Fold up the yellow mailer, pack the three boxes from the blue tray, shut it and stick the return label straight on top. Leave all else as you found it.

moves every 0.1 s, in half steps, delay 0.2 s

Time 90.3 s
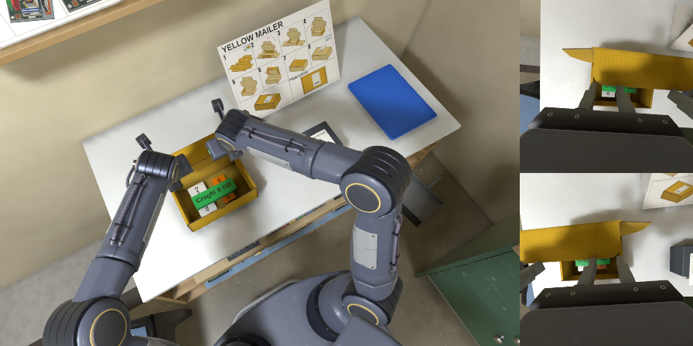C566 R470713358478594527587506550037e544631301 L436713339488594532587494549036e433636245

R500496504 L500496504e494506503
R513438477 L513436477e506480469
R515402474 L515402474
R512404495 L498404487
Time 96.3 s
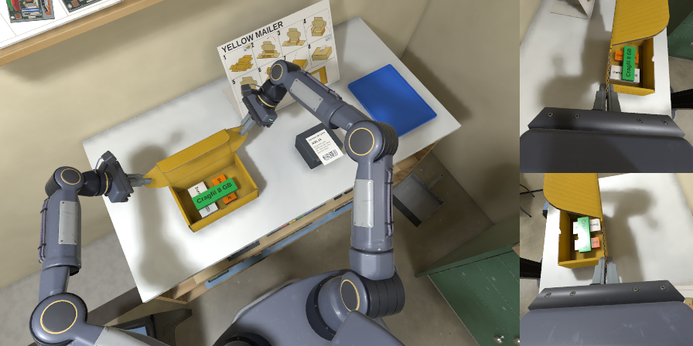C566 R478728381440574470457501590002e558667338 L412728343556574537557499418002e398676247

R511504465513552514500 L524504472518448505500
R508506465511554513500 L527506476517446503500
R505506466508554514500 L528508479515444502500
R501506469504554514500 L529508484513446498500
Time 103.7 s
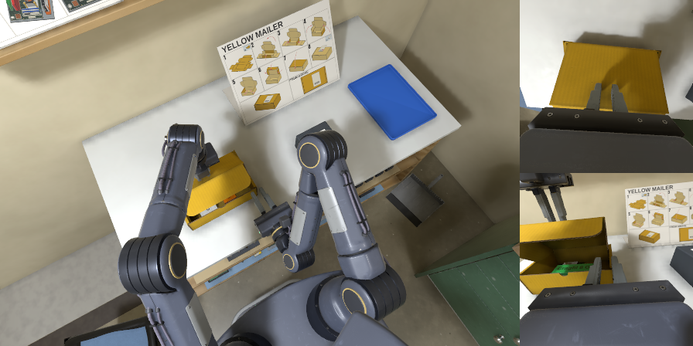C566 R490740338450510586586500550018e528674335 L451729347498600503587500550018e451645270

R447452468465500481500e575382418
R428460481470500483500
R422464489474500485500
R436472492480498491500
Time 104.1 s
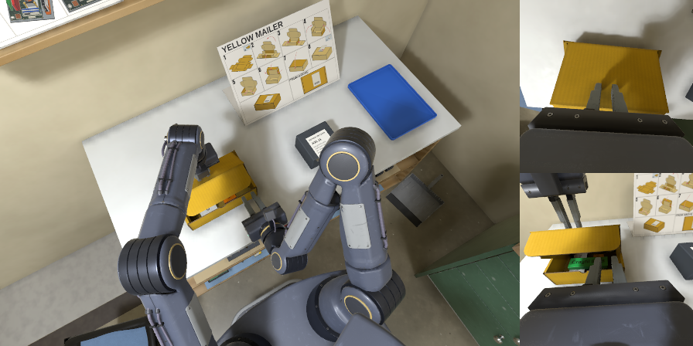C566 R482729330455539580587499549018e539643317 L451729346498600503587500550018e451645270

R467486493
R495496497498500499500
hold
hold
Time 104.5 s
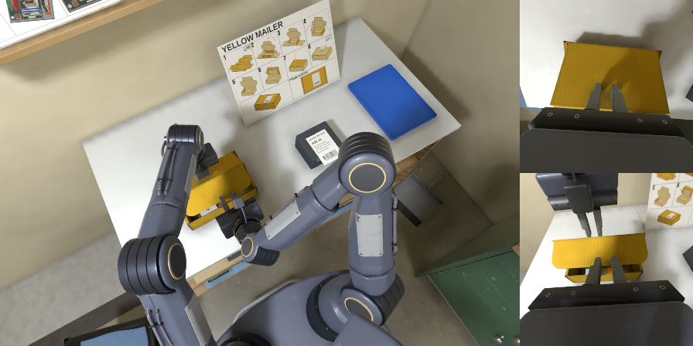C566 R469724328457553573587500550018e543637311 L451729346498600503587500550018e451645270

R496516507 L498498499
R490534515 L497500501
R489538517 L500506496
R491538516 L505512487
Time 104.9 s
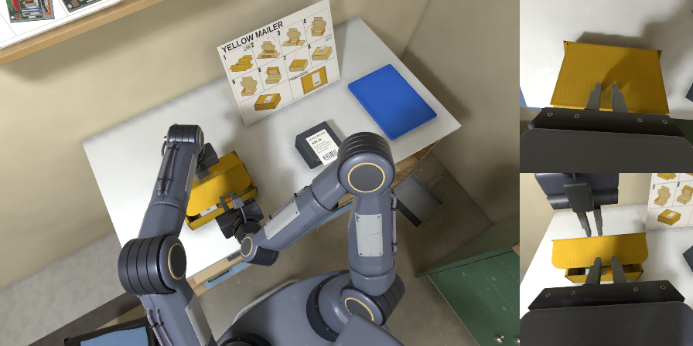C566 R469725329458553573587500550018e542638312 L451729346498600503587500550018e451645270

R493538517 L510516483
R492538514 L510518483
R494540510e476536528 L509518484
R496542507 L508520486
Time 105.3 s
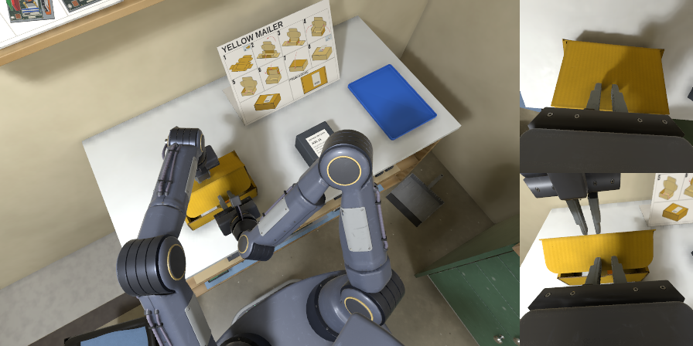C566 R467734333458553574587500550018e536644317 L451731345498600503587500550018e451645269

R498542503 L508520486
R499538502 L508518486
R501522498 L508520486
R502506497 L507522488
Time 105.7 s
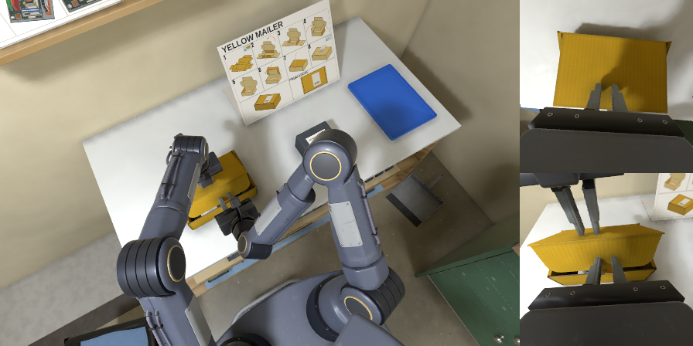C566 R466743335458553573587500550018e530652322 L453736342498600503587500550018e451644269

R502500497 L505516491
hold
hold
hold
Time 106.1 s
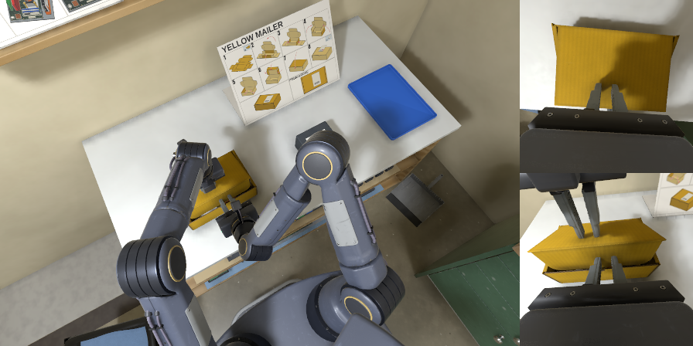C566 R466746334458553573587500550018e528654323 L454739340498600503587500550018e451644269

R520490481500500500518 L504516493
R543482469504500497500 L506532490500498500500
R564476499520500477500e510476483 L504536489
R577472538538498457500e509476480 L502536492
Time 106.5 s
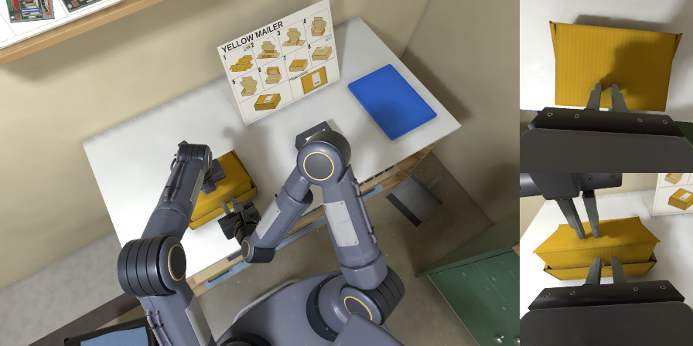C566 R469745332458553573587500550018e528653323 L454742340498600503587500550018e451645269

R575470558544496449500e508478482 L503540495
R571472558542494450500 L502540497
R565472557536492451500 L501526498
R559474554533488452500 L501502498
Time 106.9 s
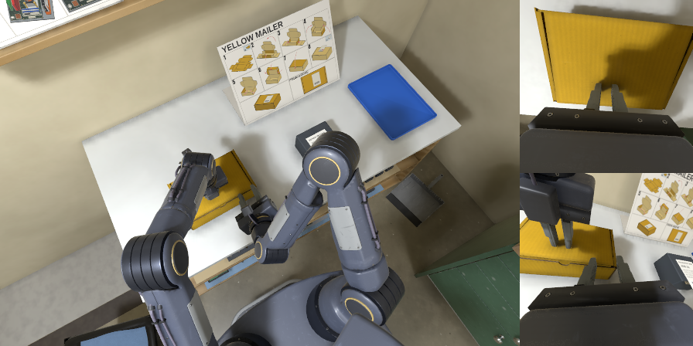C566 R485739340470543586579461547036e531648319 L455750339498600503586500550018e452647272

R552476554532482454500 L501474498
R544478552531476457500 L495444497500504500500
R537478548532470458500 L469442494500526500500
R533480548532464458500 L440460489499548502500
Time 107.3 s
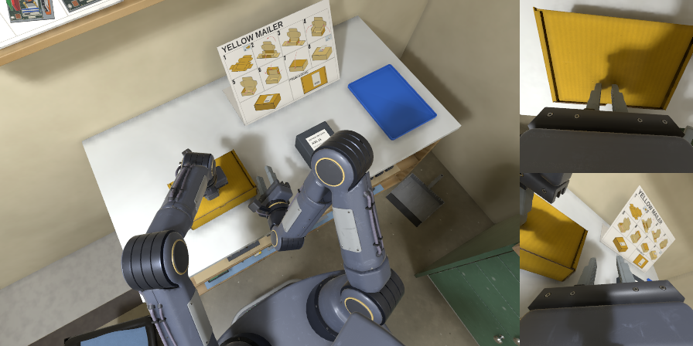C566 R497734353473530591553425540036e535644316 L455748339498600503587500550018e452647272

R523484549531458460500 L424474488499558502500
R516484545532454463500 L426476489499558502500
R511486543535452462500 L426476489498558503500
R506488538535452467500 L426476489498558503500
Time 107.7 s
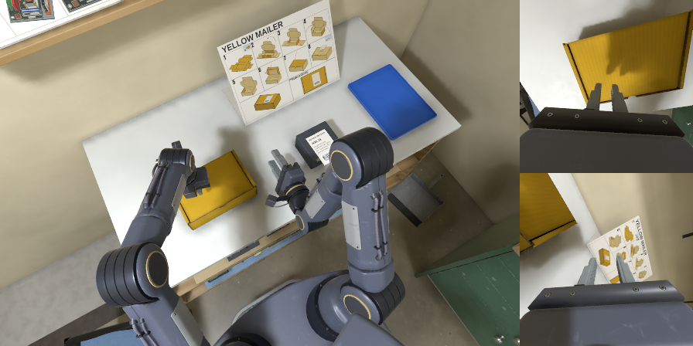C566 R503730364454519587516406529036e543642317 L442740337498600503599501516018e444645266

R505492524523468479500 L424476488499560502500
L427476487499558502500
R498498495500498500500 L425476486499558502500
L424476488498560503500
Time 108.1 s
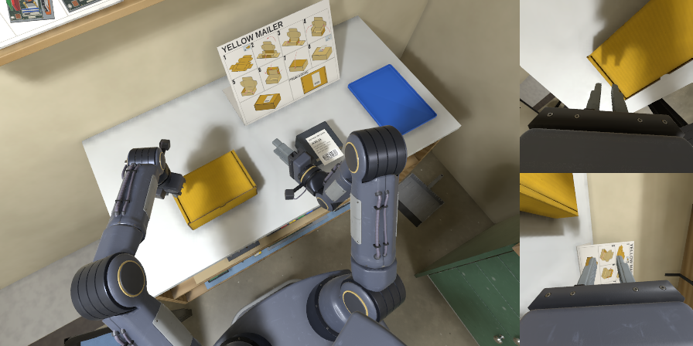C566 R505729371435514575490401510036e550643319 L426735335498600503596503472018e434646261

L426478489498560503500
L431478489499556502500
L456486492499534502500
L487494495500512500500
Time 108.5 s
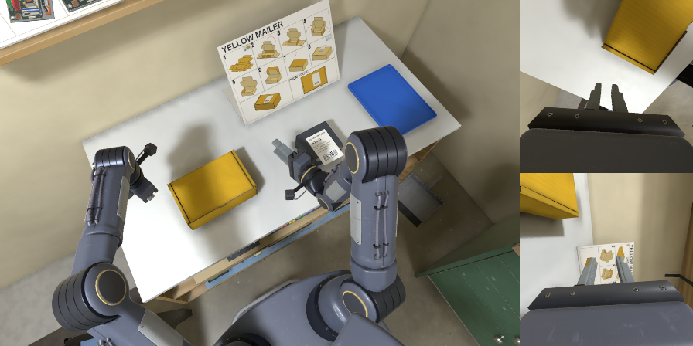C566 R505729371435514574491401511036e550643319 L409730332498600503574503433018e426648257

R501498498 L503498499
hold
B499499499
B492495490
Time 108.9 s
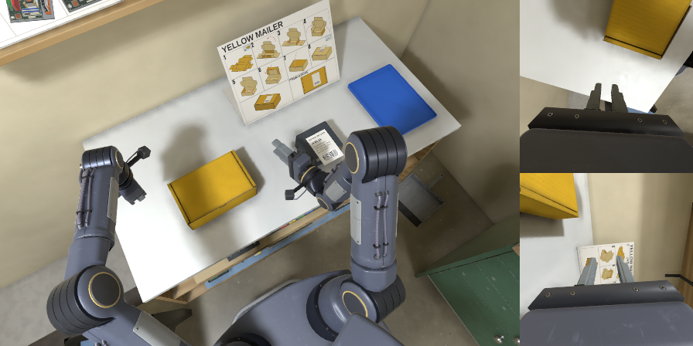C566 R505729371435514574491401511036e550643319 L406729332498600503567503426018e423649256

B480486475
B469478460
L511492497501500503500 B461473451
B460472449
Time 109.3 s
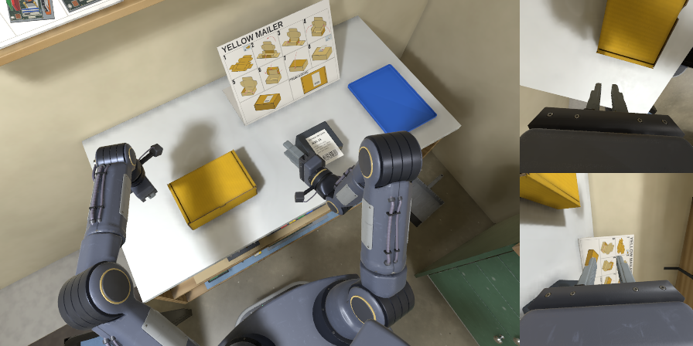C566 R518729368439514578491401511036e558643316 L417729335499600503563503423018e429649257

L497502498 B464475454
B474482467
B487491483
hold
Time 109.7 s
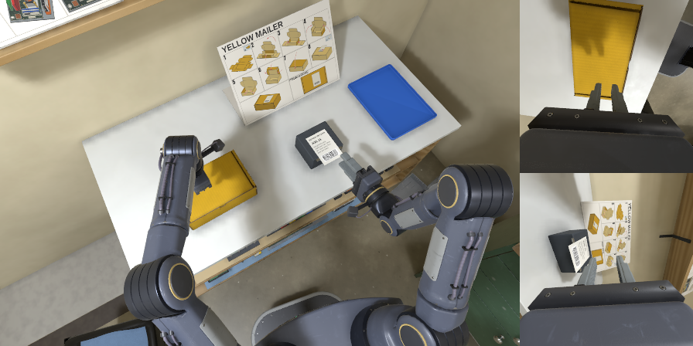C566 R558728358450514586493401512036e589643300 L453728339498600503552504414018e453649261

hold
hold
hold
hold
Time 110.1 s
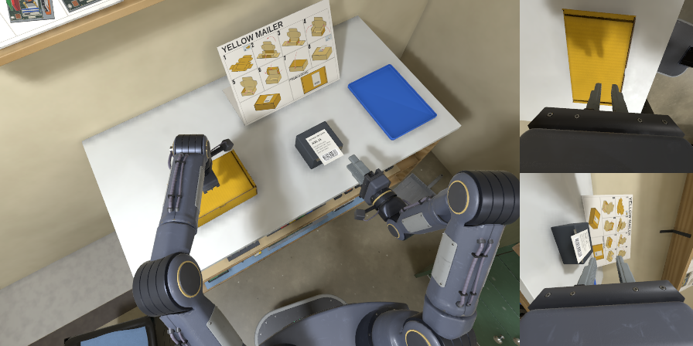C566 R560729357452514586493401513036e594643296 L455729340498600503550503414018e457649262

hold
hold
R493548508 L501498498500500500482
R488596518
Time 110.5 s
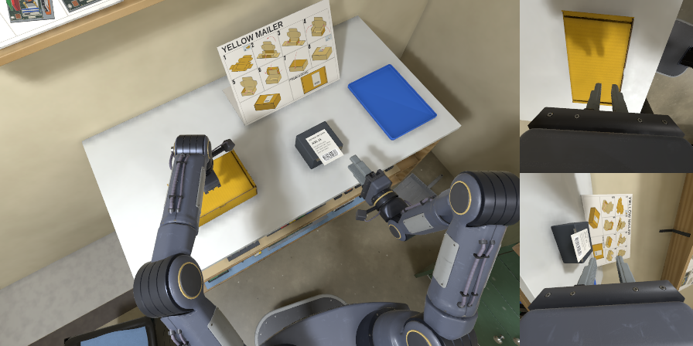C566 R561729357452514586493401512036e594643296 L456729340498600503550504414018e458649262

R483602530 L500500500
R481582535
R479544534
R478516536500500500500
